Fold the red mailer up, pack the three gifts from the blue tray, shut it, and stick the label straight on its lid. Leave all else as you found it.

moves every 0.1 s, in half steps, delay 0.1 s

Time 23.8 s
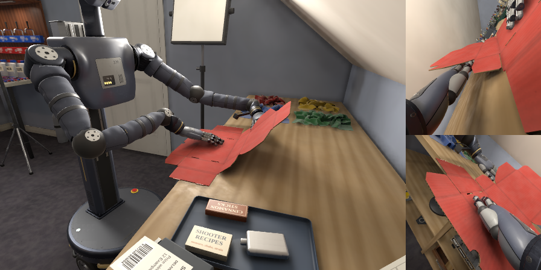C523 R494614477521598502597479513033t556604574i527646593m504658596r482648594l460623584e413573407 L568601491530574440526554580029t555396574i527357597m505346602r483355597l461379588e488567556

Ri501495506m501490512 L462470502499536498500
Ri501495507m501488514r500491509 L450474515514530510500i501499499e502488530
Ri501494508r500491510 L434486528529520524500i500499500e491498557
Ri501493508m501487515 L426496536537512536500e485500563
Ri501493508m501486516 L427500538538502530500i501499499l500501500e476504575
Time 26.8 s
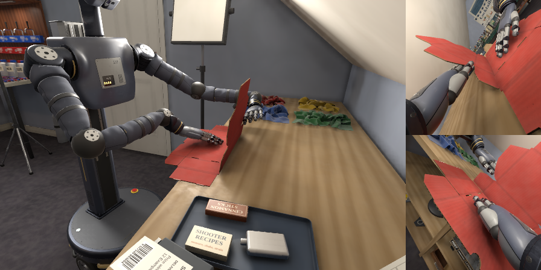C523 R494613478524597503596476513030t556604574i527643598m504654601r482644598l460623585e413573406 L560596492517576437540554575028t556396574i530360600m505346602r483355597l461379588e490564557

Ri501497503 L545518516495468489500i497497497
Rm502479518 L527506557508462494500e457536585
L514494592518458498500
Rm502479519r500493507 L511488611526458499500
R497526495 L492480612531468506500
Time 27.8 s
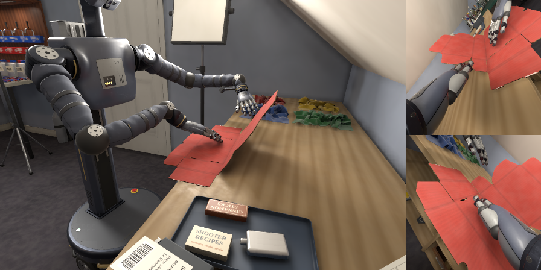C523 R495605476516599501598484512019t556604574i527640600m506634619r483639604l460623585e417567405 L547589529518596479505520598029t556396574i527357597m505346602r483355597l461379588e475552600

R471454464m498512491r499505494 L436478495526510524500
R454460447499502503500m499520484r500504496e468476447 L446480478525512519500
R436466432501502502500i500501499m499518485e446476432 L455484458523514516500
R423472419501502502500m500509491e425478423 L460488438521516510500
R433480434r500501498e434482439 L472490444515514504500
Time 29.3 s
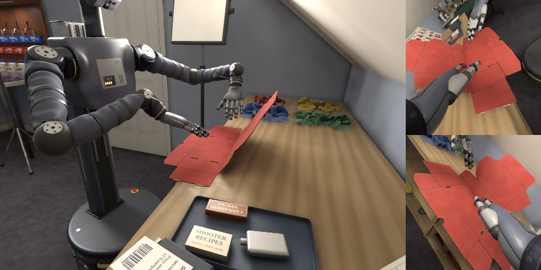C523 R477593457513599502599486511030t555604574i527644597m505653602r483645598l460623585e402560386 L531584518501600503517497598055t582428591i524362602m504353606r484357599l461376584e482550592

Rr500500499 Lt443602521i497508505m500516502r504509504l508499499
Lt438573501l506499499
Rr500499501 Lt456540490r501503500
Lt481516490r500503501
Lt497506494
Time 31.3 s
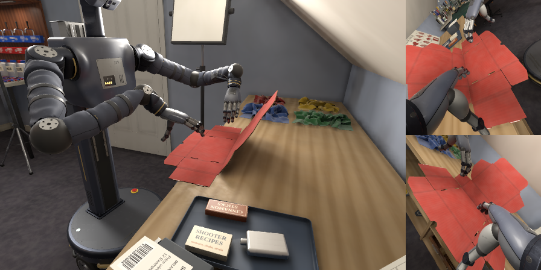C523 R480585452518598502598482511096t515474615i521619616m504619618r488619614l472615594e401556383 L525584501501600503523497597096t515526615i521381617m504381618r488380614l472385594e487555582

R511456473503498486500t500505503i500487508m500488507r500488507l500489508 L460496385500510500500t500495503i500514508m500513507r500512507l500511508
R505468482501500484500t500504502i500487506m500488505r500488505l500490507 L466498404500508500500t500496502i500514506m500513504r500511506l500510507
R503480491501500484500t500504503i500486504m500488503r500488503l501489506 L474500430t500497502i500514504m500512502r500511503l500511506
R501490494503500483500t500506503i500489502m500489501r500490501l500492504 L483500454497504499500t500495503i500511502m500510501r500511501l500508504
R482506502502500482500t500508504i500490500m500487500r500487500 L492514474t500492504i500510500m500513500r500512500
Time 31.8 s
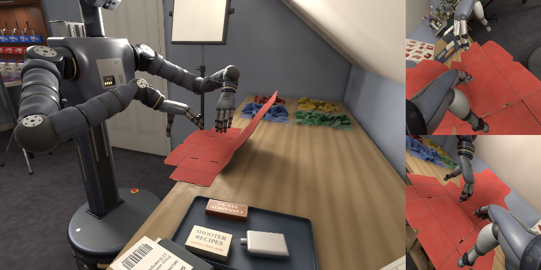C523 R483577447533594504594467511096t515484621i521596626m504598625r488599621l472597606e396555380 L517584477501600503529497596096t515517620i521403626m504402625r488401621l472403606e492559564

R458524517503500479500t500511504i500490500m500488500r500488500l500497502 L498536489t500492504i500512500m500513500r500512500
R443544527503500476500t500511503i500496500m500495500r500495500l500494503e431552506 L499556498500500500500t500488503m500510500r500511500l500505502
R437558531503500476500t500510502i500496500m500496500r500496500 L498566501t500489502r500505500l501508503
R452568528503500476500t500509500 L498562501t500491501i500502500r500504500
R476572521503500476500t500502500i501500500m500499500 L500548500t500487500
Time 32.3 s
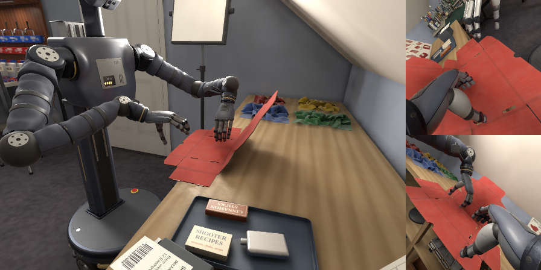C523 R471588453550586506586450510076t515498625i521588625m504589625r488589621l472591609e378569382 L517597477501600503529497596074t515503624i521414625m504414625r488412621l473410609e489564564

R492576513502502474500t500513501i500493500m500496500 L501534502t500495501i500503500m500502500
R496582508500504476500t500504500i500499500m500499500e437554543 L500524500t501481501i500511500m500506500
R496566505500502483500i500501500m500501500 L499522503t500497499i500499500m500499500
R499532503t500500499m500502500 L501522504t500501499i500498500m500498500
Lt500503499i500499500m500498500
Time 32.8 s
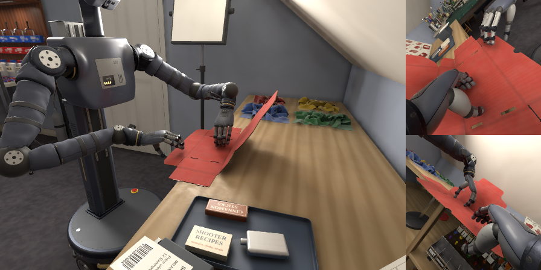C523 R469604456564577506576436508069t515505624i521588626m504588625r488588621l472591609e365580391 L517600476501600500529499596061t515492624i521416625m504416625r488414621l473412609e488566564

L502522506t500501500i500498501m500498501
Li500498501m500498501
hold
L501522502
R506502498 Li500498501
Li500497500m499498501
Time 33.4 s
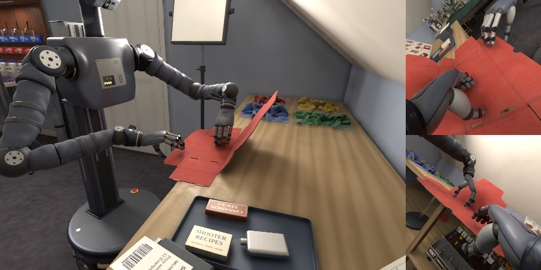C523 R469604456564577506576436508068t515506624i521588626m504588625r488588621l472591609e365580391 L517600476501600500529500596061t515492625i521416625m504416625r488414621l473412609e488566564

Lm499497501
L499522503
Li500496500
R506500498
R524498496
R539494493 L501524502i500496501m499497501
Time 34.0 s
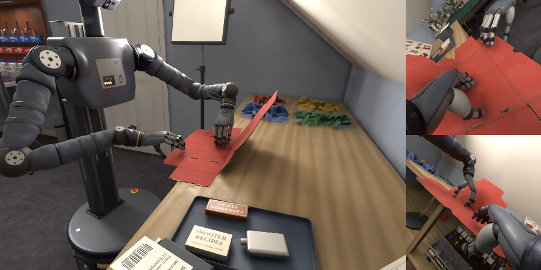C523 R471604455564577506576436508068t515506624i521588626m504588625r488588621l472591609e367580391 L517600476501600500529500596062t515492625i521416625m504415625r488414621l473412609e488566565

R542490493500502500500 Li501495501
R535484495501506504500 L501526502
R530468498502512521500 Lm500497501
R529454500503516539500e599468488 Lm500497501
R539454500504518555500 Li500494500
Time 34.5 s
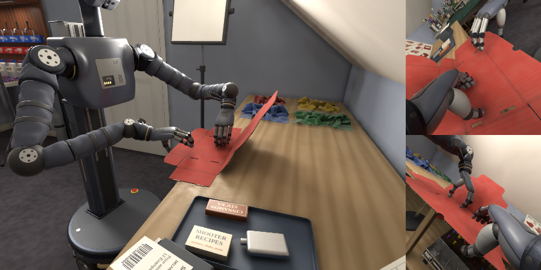C523 R480597455549587502587451499073t515501624i521588626m504588625r488588621l472591609e381578391 L517600476501600499529500596062t515492625i521416626m504415625r488414621l473412609e488566565

R550464499505518564500t500506501
R557478495508516568500t500507501
R562486491509514562500t501509501 L498526504m500497501
R563482486507512539500t502511501 Li500494500
R565478482503510512500t503512501e549468515 Lm501497501
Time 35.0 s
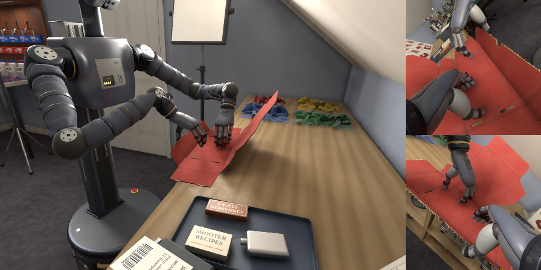C523 R490592453505600504599495487072t513502624i521588626m504588625r488588621l472591609e410566397 L517600476501600499529500596063t515492625i521415626m503414625r488414621l473412609e487566565

R560486478498506487500
R556498479496502473500t503509501 Lm501498501
R544508482495500475500t503511501
R533514487496502481500
R524516489498502487500t503513500 Lm501499501
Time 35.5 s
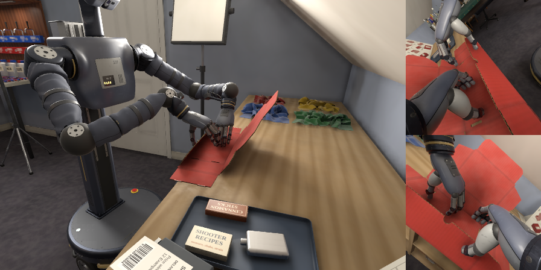C523 R503591449521598502597479485071t515503625i521588626m504588625r488588621l472591609e411566397 L517600476501600499529500596063t515492625i521414626m503413625r488414621l473412609e487566565

R513514494 Li501495499
R488498503503500512500t502513500
R465486512504500527500t501514500
R460490515503500525500t501510500 Li500497500m502499501
R464504515502498518500 Li500499501
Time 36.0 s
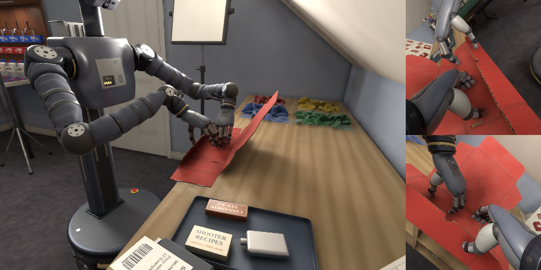C523 R495589451508600504599493485061t516513624i521588626m504588625r488588621l472591609e413565397 L517600476502600500529500596065t516493624i522411625m504414625r488414621l473412609e488566565

R469510511502498511500t500503500 Lt499499500m501499502
R473508506502498506500t500500501 Lt499499500i499500501
R473486504503496501500t499498500 Li499501500
R476462500505496494500t499496500e487488477 Lt499498500
R478448496508496490500t499496499 Li499501500
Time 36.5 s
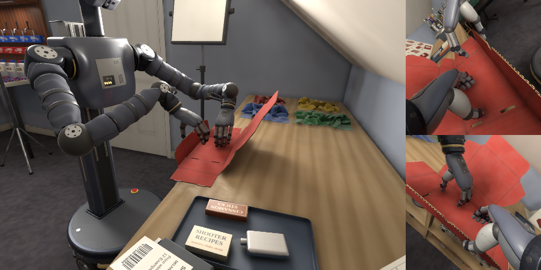C523 R488585453508599507599493488062t516511625i521588626m504588625r488588621l472591609e410565395 L517600476501600500529500596065t515493624i521412625m504414625r488414621l473412609e487566565

R484450487511494488500t499495500 Li499502500m501499502
R491464465515488487500t499495500
R496482437518480488500 Li499503500
R499494406523474487500
R502496387525472487500 Li499504500
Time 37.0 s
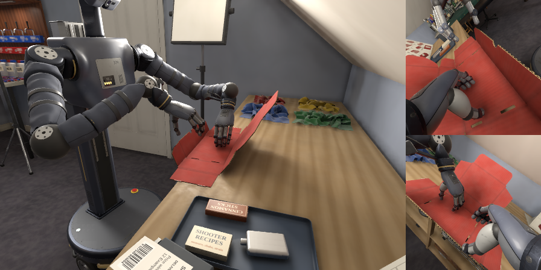C523 R485578442516596522599483500068t515506625i521588626m504588625r488588621l472591609e394562383 L517600476502600499529500596064t515493624i521413625m504415625r488414621l473412609e487566565

R508498381526474489500 L499526506
R516502382526476492500 Lt500498500
R535526384527482494500
R555550392525488495500 Li500504501
R571568413519490496500
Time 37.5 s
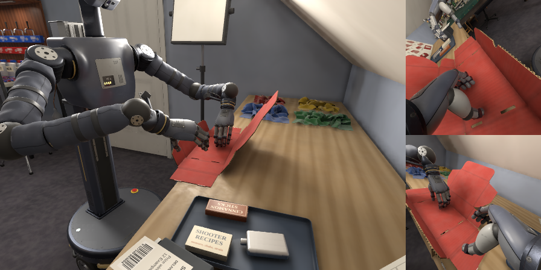C523 R492582412517587547596474513068t515506625i521588626m504588625r488588621l472591609e383559378 L517600476502600499529500596063t514492624i521414625m504415625r488414621l473412609e487566565

R582570429513492498500 L499526506t501498500m501497502
R594560457 Lt501500500
R597546487 Lt500501500i500504500
R571542533 Lt500501500m501496501
R531542571
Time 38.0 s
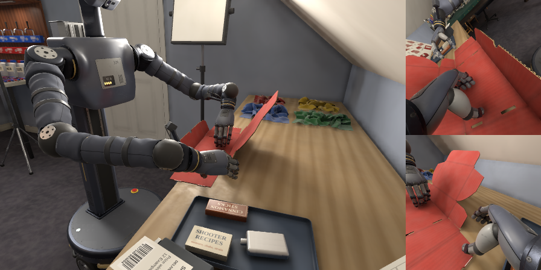C523 R513596405516583554595472515068t515506625i521588626m504588625r488588621l472591609e407562390 L517600476501600499529500596061t515491624i521414626m504416625r488414621l473412609e487566565

R490520563
R459492533e448510473 Lt500502500i500504500m501496501
R450478527500500500500e440502466 Lm501496501
R456468538i500498500 Lm501495501
R471470556 L498526508i500504500
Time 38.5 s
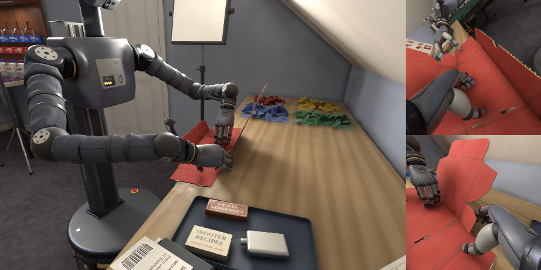C523 R505593417516583553595472515068t515506625i521589625m504588625r488588621l472591609e396565386 L517600476501600500529500596062t515492624i521414625m504416625r488414621l473412609e487566564

R486476568500500500500
R503488571489508498500
R515500567477518494500e508486494 L499526506t500502500i500505500m500494502
R525508565472524490500 L498526508
R538516559469528490500i501501500
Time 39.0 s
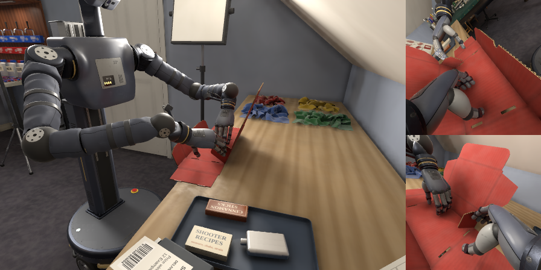C523 R506591434525589538595470508067t515506625i521587625m504588625r488588621l472591609e396564385 L517600476502600500529500596062t515492624i521414625m504415625r488414621l473412609e487566564

R536494538473524492500 L499526506t500502500
R512432507487508499500i500502500
R490400482499496503500 Li500505500m500494502
R488434482502494503500 Lm500493502
Li500505501
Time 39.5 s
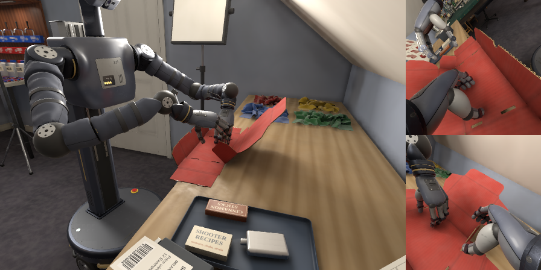C523 R507577436529592527595468505068t515506625i521589625m504588625r488588621l472591609e401560386 L517600476502600500529500596063t515493624i521414625m504415625r488414621l473412609e487566564

R504502499i500499500
hold
Lt500499500
Li501506500
R503504498 Lm500492501
hold
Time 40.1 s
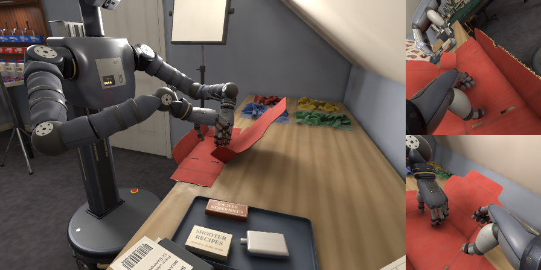C523 R508577436529592527595469505068t515506625i521588625m504588625r488588621l472591609e402560386 L517600476501600499529500596063t515493624i521414626m504415625r488414621l473412609e487566565

R503504498
Lt500499500
hold
R503502501501498502500t500501500i500498500m500497500r500497500l501498500 L499522506t500501500i500504500m499489501r500497500l500498500
R486496515494484509500t500510500i500490500m500489500r500495500l501490500 L495488511508498502500t500502500i501503500
R465486531485464517500t500507500i500496500m500498500r500495500l500495500 L493442515507496500500m499488501r500498500
R462482540479450519500t500500499i500499500m500499500r500498500l500499500 L495412518500492500500i500498500m500497500
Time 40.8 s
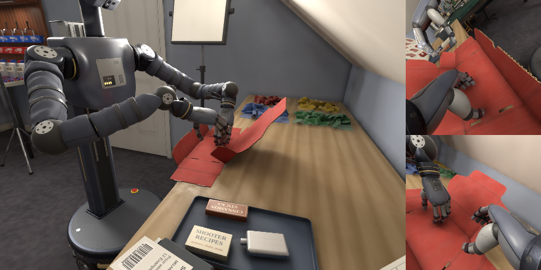C523 R504576439519595526595476518054t515512625i521581625m504581625r488584621l473583609e403556384 L516595477501600502527498596068t515494624i522417625m503405626r488411621l473410609e488564566

R469486540478446517500t500503500i500496500m500496500r500495500l500498500 L496414527496486501500i499496500m501506499
R489498541477438513500i500495500m500495500r500495500l500496500 L505438543493474507500i499496500m501508499
R507508542475430510500t500505500m500495500 L515460560490464514500
R515520543475424505500t501513498i500494499m500497499 L521476580483450524500
R517526542477422501500t500501500i500499500m500499500 L525482597476438529500i500499500e443474619
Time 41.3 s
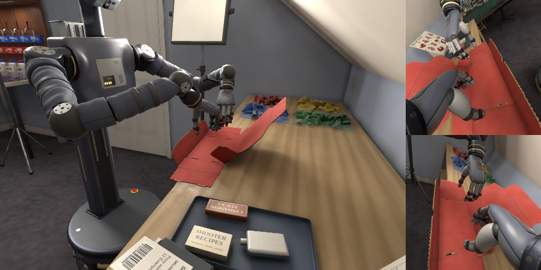C523 R501577449499600508569495572045t515517624i521577625m504578625r488579621l473580609e418547391 L518580490492599492499508600067t515495624i521413625m504411625r488411621l473410609e485559582

R511532534480434499500i500501500 L526486601474434530500
R506538523486452497500 L527492593473438528500
R502550511493474497500t500498500 L544516579473446528500
R501562502497490499500 L569542565476454526500
R502568499 L588562547480462524500
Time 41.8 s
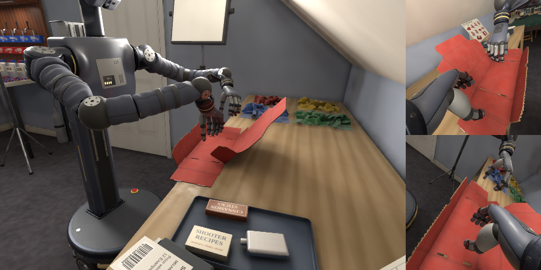C523 R503590454498600496537504593047t515516624i521578625m504578625r488579621l473580609e426548400 L531583513479588458442524578068t515495624i521412625m504412625r488411621l473410609e469552604

R503568501 L598570530484472519500
R501556502e495520506 L588554508492484510500
R500542500 L567532485502494506500
R499528498 L547516470506500505500
R498524497 L532514461509500506500
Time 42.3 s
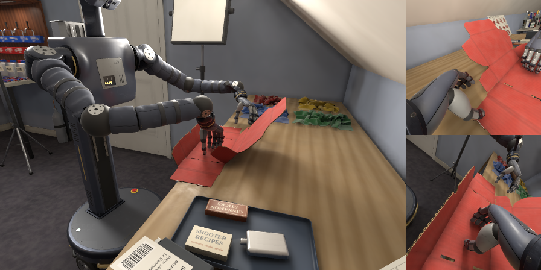C523 R503600455499600497538503593046t515516624i521576625m504577625r488579621l473580609e425553402 L549593513476584452432521571068t515495624i521412625m504412625r488411621l473410609e476562591

R498526494 L504524446509500506500
Ri500502501m500502501 L474530433508500504500
Ri500503501m500503501 L456516457502500499500
L453494496493500493500
Ri500503501m500504501 L450480512487500487500
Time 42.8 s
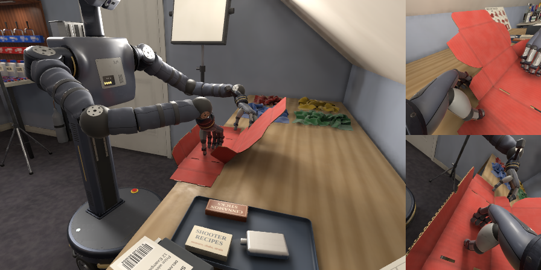C523 R503600455500600499538501593045t515516624i521576625m504576625r488579621l473580609e425554402 L541595503476585453432520571068t515495624i521411625m504412625r488411621l473410609e475565589

Ri500504501 L443476502487500487500e459488557
L444474478490500492500
L451474456496500498500i501501500
Ri499504502m500504502 L463486443504494492500e509482506
Ri499505502m500505502 L474498440513484484500
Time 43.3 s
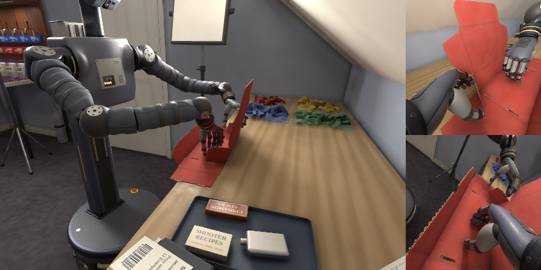C523 R503600455500600499538501593045t515516624i521576625m504577625r488579621l473580609e425554402 L529590497484585449432528568067t515495624i520413625m504412625r488411621l473410609e470561598

L479504437514480478500
L492514435517476476500i502499500
Ri500506501 L506522438519474475500
L506474469513484484500
Ri500506501 L497406514503500498500
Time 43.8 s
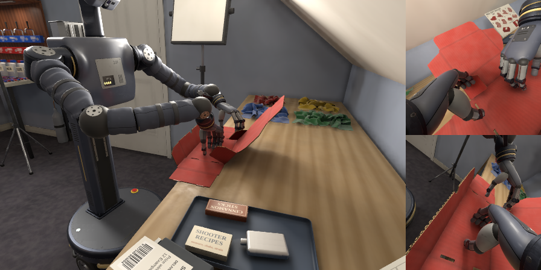C523 R503600454500600499538501593046t515516624i521576626m504578626r488579621l473580609e425554402 L527590483509592461426532559067t515495624i522413625m504412625r488411621l473410609e472570588

R497526499i500507500 L486400551500516510500i500498500
L474446569500526517500i499499500
L465482577497532521500i499500500e476410585
Rm500503501 L458492584494536523500e459432574
Ri501508501 L450496586493536525500e451448563
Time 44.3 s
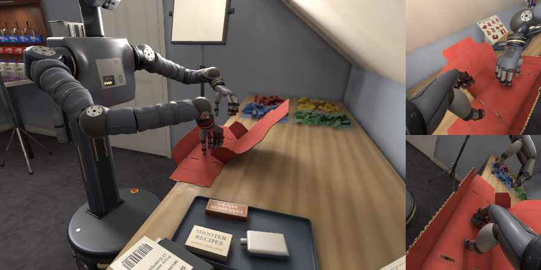C523 R503600455500600499538501593046t515516624i521576625m504578625r488579621l473580609e425554402 L518575500488591459437525574068t515495624i521412625m504412625r488411621l473410609e470548606

L443498580494534523500e443484548
R498526497 L427506574493530522500e425550525
Ri501509501 L406520574490526521500e398590514
Rm499503501 L399536569491520518500
R497526499 L408550556493514515500
